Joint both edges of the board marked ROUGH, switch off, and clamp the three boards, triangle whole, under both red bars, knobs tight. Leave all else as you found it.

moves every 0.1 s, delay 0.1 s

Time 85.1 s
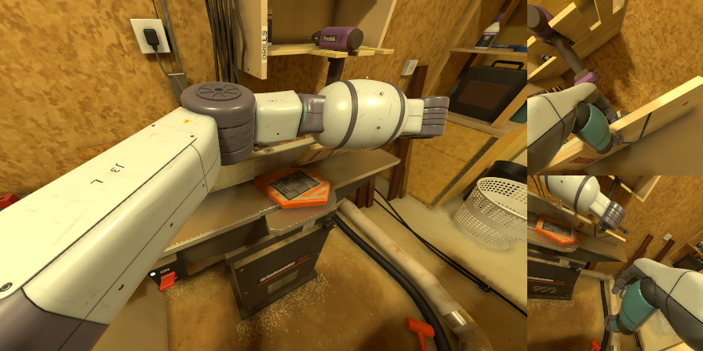C540 R628556277500600500499500600051t521523654i530593655m506594654e661545150 L572579391482591537540542419013t521461653i528429654m507427654e480533323 E500540

L468501489e466496507
L469500488
L472499490
L479501493
L487500496
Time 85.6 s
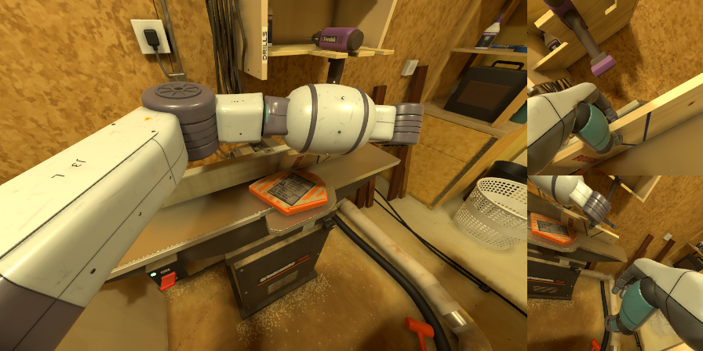C540 R628557277500600500499500600051t521523654i530593655m506594654e661545150 L559580387483591537541541418013t521461653i528428654m507427654e467533326 E500540

L495500498
hold
hold
hold
L499501500t502475491i501516494m500508496
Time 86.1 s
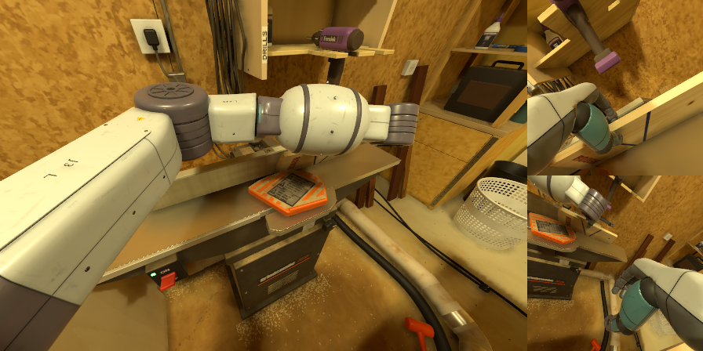C540 R628557277500600500499500600051t521523654i530593655m506594654e661545150 L557580386482591537541541418013t521461653i528428654m507427654e463533326 E500540

Lt501491498i500505498m500503499
Lt500501500i499500500m500499500
Li499500500
Lt500501500i500499500m500499500
Lm500499500
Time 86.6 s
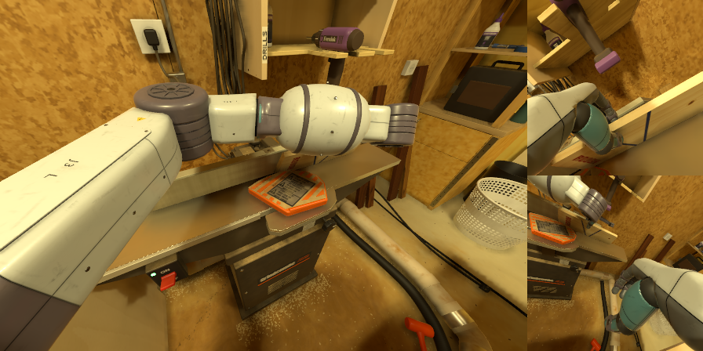C540 R628557277500600500499500600051t521523654i530593655m506594654e661545150 L556580386482591537541541418017t522463653i528427654m507425655e463533326 E500540

L500500500t500502500i500497500m500497500
Lt500506500i500492500m500492500
Lt500507500i501490500m500492500
Lt500503500i501493500
Lm499498500
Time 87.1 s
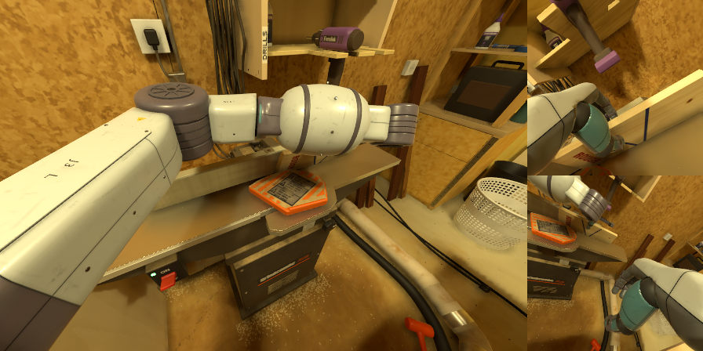C540 R628556277500600500499500600051t521523654i530593655m506594654e661545150 L556580386482591537541541418031t521469653i529418654m507417655e463533326 E500540

hold
L500499501499500499500t500499500
L497493505494501495500
L493488511488501490500e480499502
L490488517484501488500e477501502
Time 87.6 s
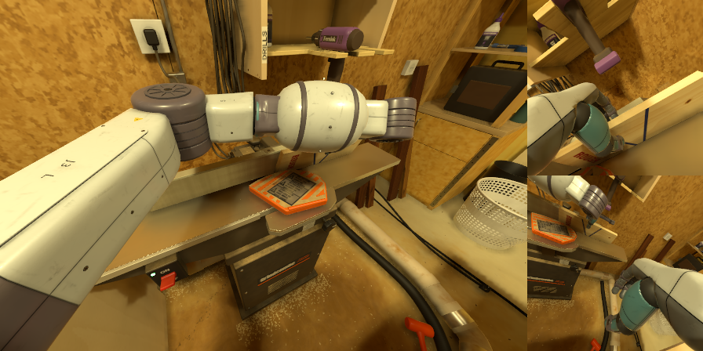C540 R628557277500600500499500600051t521523654i530593655m506594654e661545150 L556578387486594532542535416032t522468653i530416654m506416655e462533326 E500540

L489493519483501488500e481505502
L490497520484501489500e483508501
L490499519486501490500e487508501
L493502512490500493500
L497506506495500496500
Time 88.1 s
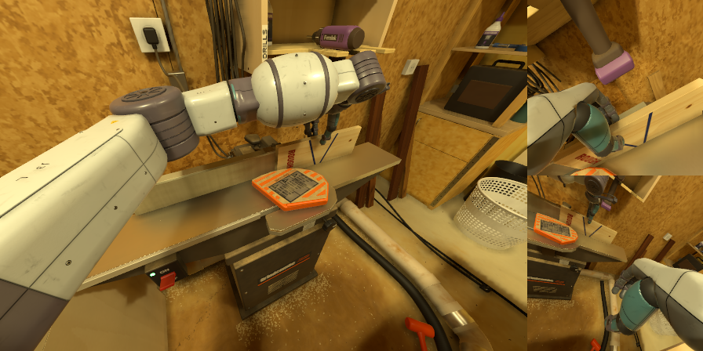C540 R628556277500600500499500600051t521523654i530593655m506594654e661545150 L552576395505600504545502411032t522468653i530416654m506416655e453535327 E500540

hold
L500502501
hold
Lm500499500
hold
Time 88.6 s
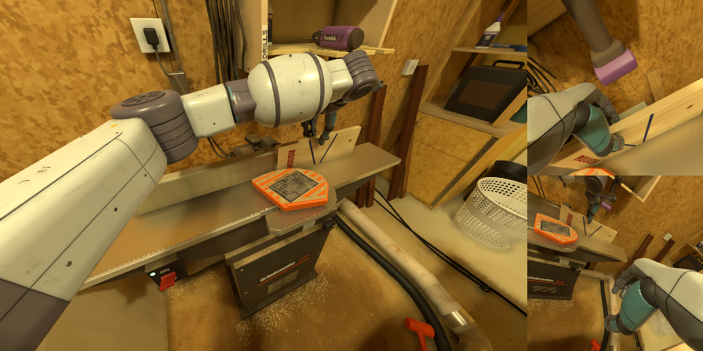C540 R628556277500600500499500600051t521523654i530593655m506594654e661545150 L552577395506600503545500410031t522468653i530416654m506417654e453536327 E500540

L500500500t500497500i500502500m500502500
L500495500t500496500i500504500m500504501
L500493500t500496500
L500494500t500496500i500504500m500505500
Lt500496500i500504500m500505500
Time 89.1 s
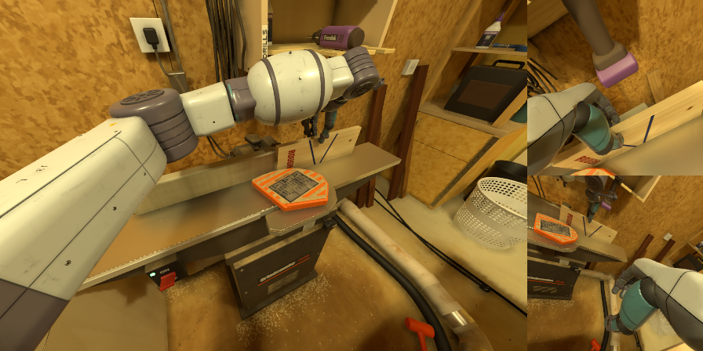C540 R628556277500600500499500600051t521523654i530593655m506594654e661545150 L551575395507600503545500410024t522464653i530420654m506421655e453536327 E500540

Li500504500m500505500
Lt500501500i500504500m500505500
Li500504500m500502500
Li500504501m500500499
Li500504500
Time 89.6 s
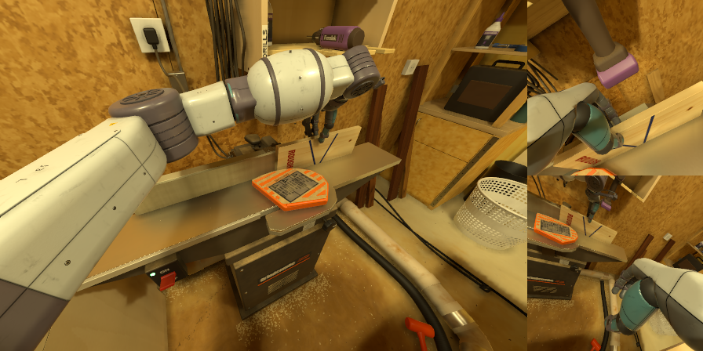C540 R628556277500600500499500600051t521523654i530593655m506594654e661545150 L551575395507600503545500410018t522464653i529426654m506426655e453535327 E500540

Li500505500
Lt500494499i500504499m500502500
Lt501481495i500512495m501506498
Lt503469489i500519491m501510496
L500500501t504466487i499522490m501511495
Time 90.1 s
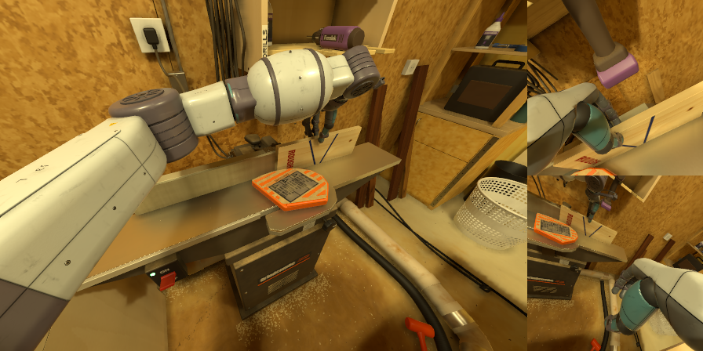C540 R628556277500600500499500600051t521523654i530593655m506594654e661545150 L551575395507600503545500410014t522462653i530428655m506427654e453535327 E500540

L499501503t504466487i499523490m500511495
L497501503
L494502501
L487502497t503467487
L478502491e475500500
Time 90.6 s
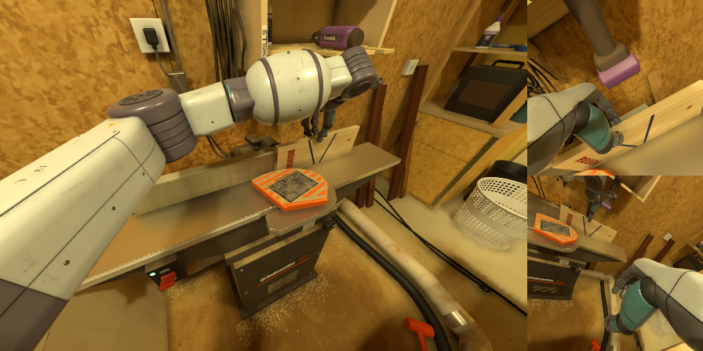C540 R628556277500600500499500600051t521523654i530593655m506594654e661545150 L550575396507600504545500410013t523461653i531429654m506428654e452536327 E500540

L469502486
L465502484
L463502483
L463502483e463502496
L463502483
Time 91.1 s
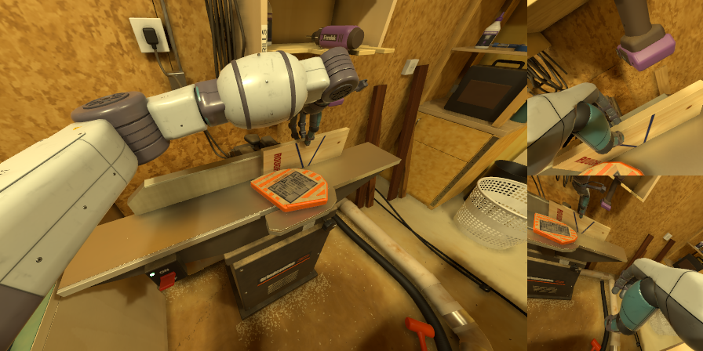C540 R628556277500600500499500600051t521523654i530593655m506594654e661545150 L536575389507600504544501410013t524461653i531429654m506428654e437537326 E500540

L463502483
L463503483
L463503483e465502492
L463502483e463501490
L462503483e464501489
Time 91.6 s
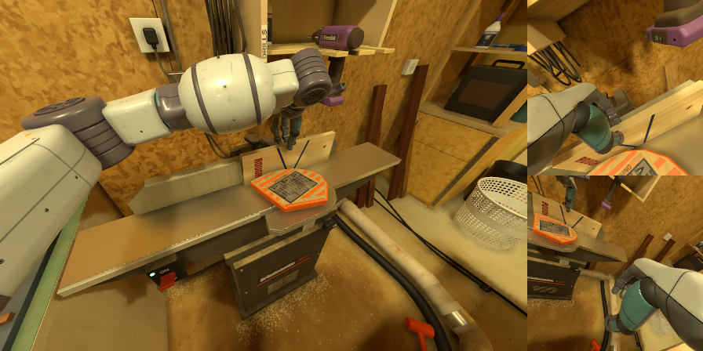C540 R628556277500600500499500600051t521523654i530593655m506594654e661545150 L520575381507600504544501410013t524461653i531429654m506428654e419538323 E500540

L462503483e464494488
L462503483e462486486
L462503482e464488485
L462503482e465495484
L461503482e465501483
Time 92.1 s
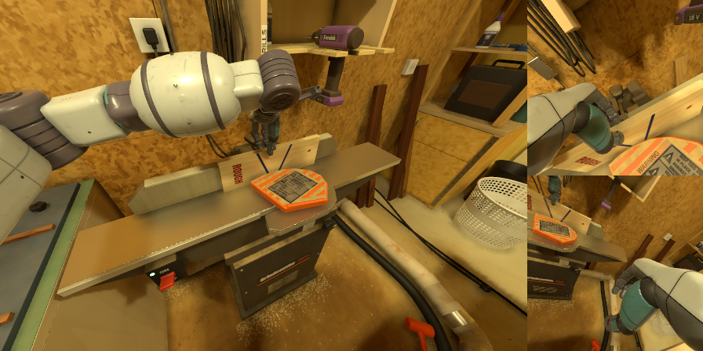C540 R628556277500600500499500600051t521523654i530593655m506594654e661545150 L503575373507600504544501410013t524461653i531428655m506428654e402534317 E500540

L461502482e464501481
L460502481t500467487e463501479
L460503481e464502478
L461503481e465501477
L461502481
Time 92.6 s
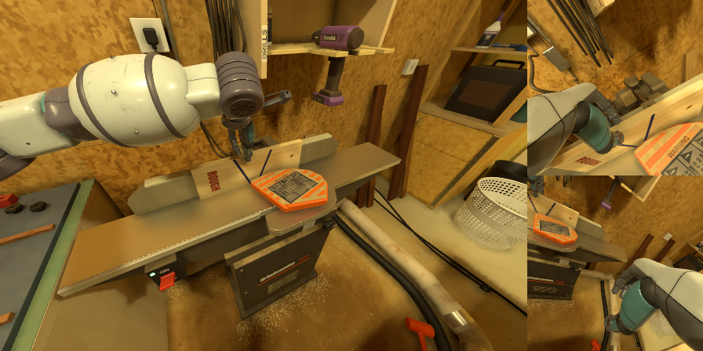C540 R628556277500600500499500600051t521523654i530593655m506594654e661545150 L484575363507600504544501410013t524461653i531428655m506428654e381534305 E500540

L461503481
L461503481
L461502481
L461502481e467500469
L461502481e469500468
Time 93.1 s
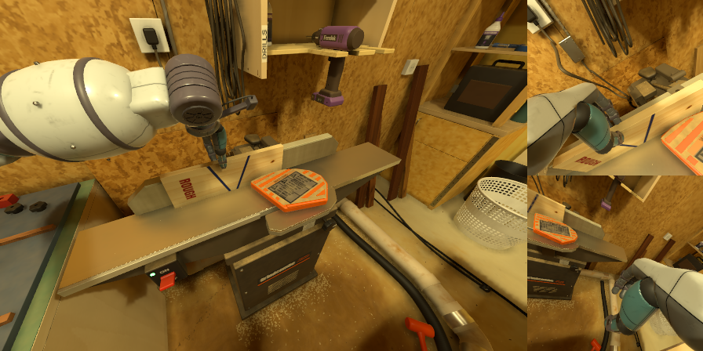C540 R628556277500600500499500600051t521523654i530593655m506594654e661545150 L468575355507600504544501410013t524461653i531428655m506428654e368536295 E500540

L461502481e469500466
L461502481e471502465
L464502480e472501464
L469502479e476500466
L475502478e479499469
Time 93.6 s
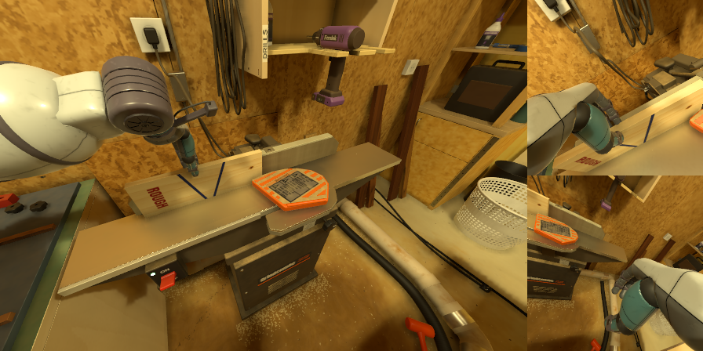C540 R628556277500600500499500600051t521523654i530593655m506594654e661545150 L451575346507600504545501411013t523461653i531428654m505428654e354536278 E500540

L480502476
L482502475
L483501474
L483501474
L487501480
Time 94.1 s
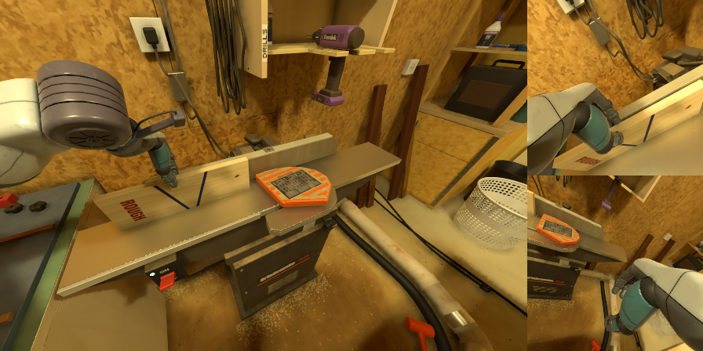C540 R628556277500600500499500600051t521523654i530593655m506594654e661545150 L441574334507600504545501411013t523461653i531429654m505428654e344535263 E500540

L494501490
L499501498
hold
hold
Lt500474491i498519493m501509497
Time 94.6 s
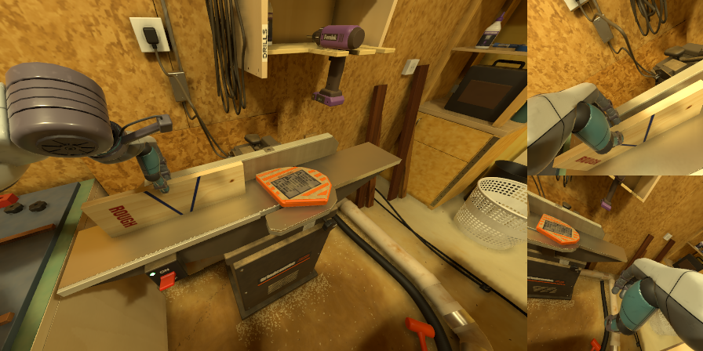C540 R628556277500600500499500600051t521523654i530593655m506594654e661545150 L438574330507600504545500411013t523461653i531429654m505428654e342536258 E500540

Lt500490498i499507498m500503499
Lt500501500i501500500m500500499
Li501499500m500499500
Lm500499500
L500501500t500500499i500499499m500499500
